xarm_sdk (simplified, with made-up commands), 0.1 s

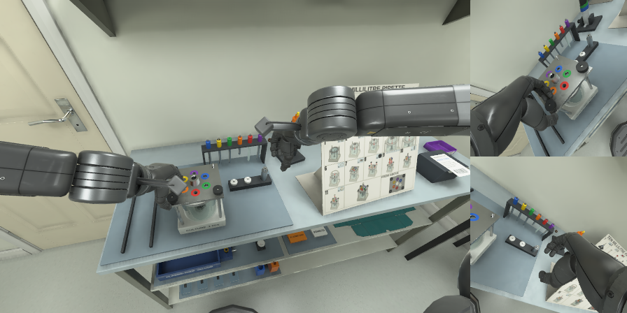R 414 -219 1054, 0 0 -100, 100 -9 0, 40, tips 15 19 124, 24 74 125, 7 74 125, -10 40 66, -21 39 60. L 396 76 997, -1 -1 -100, -94 35 1, 36, tips 15 -22 124, 24 -72 125, 6 -72 125, -10 -40 66, -21 -39 60. Base. Head -13 41. Camera 89 -20 1402, 71 -16 -68, -22 -98 1
right.set_servo_cartesian([414.4, -219.4, 1054.3, -180.0, 0.0, 84.9])
right.set_gripper_position(357)
right.move_thumb(14.6, 19.0, 124.0)
right.move_index(23.8, 74.3, 125.2)
right.move_middle(6.5, 74.5, 125.4)
right.move_ring(-9.8, 40.3, 66.0)
right.move_little(-21.1, 38.6, 59.7)
left.set_servo_cartesian([395.6, 75.7, 996.6, 179.7, -0.9, -110.3])
left.set_gripper_position(316)
left.move_thumb(14.8, -21.5, 123.8)
left.move_index(23.8, -72.2, 124.9)
left.move_middle(5.9, -72.2, 125.0)
left.move_ring(-10.0, -39.9, 65.8)
left.move_little(-21.5, -39.2, 59.7)
base.move(0.0, 0.0, 0.0)
head.move(-12.6, 41.3)

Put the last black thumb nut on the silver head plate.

right.set_servo_cartesian([414.4, -218.8, 1054.3, -179.9, 0.0, 84.9])
right.set_gripper_position(360)
right.move_thumb(14.7, 18.8, 124.0)
right.move_index(23.8, 74.4, 125.2)
right.move_ring(-9.8, 40.2, 65.8)
right.move_little(-20.9, 38.6, 59.7)
left.set_servo_cartesian([400.9, 77.2, 1007.7, 179.6, -0.9, -110.8])
left.set_gripper_position(370)
left.move_thumb(14.8, -16.5, 123.8)
left.move_index(23.8, -77.2, 124.9)
left.move_middle(5.9, -77.2, 125.0)
left.move_ring(-10.0, -39.9, 65.9)
left.move_little(-20.7, -39.3, 59.0)
base.move(-0.2, -0.1, 0.0)
head.move(-12.5, 41.3)
